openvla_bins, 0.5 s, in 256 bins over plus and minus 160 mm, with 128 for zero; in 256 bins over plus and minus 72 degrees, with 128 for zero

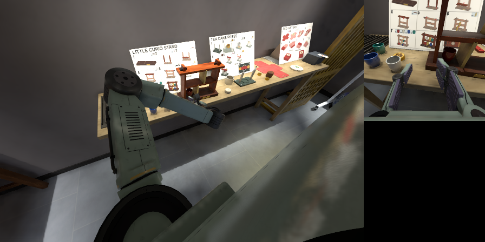R 23 -108 710, -47 -41 78, 86 -40 31, 56. Base. Camera 1328, 0 -65 -76

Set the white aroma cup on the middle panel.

83 151 105 116 120 109 119 128 128 128
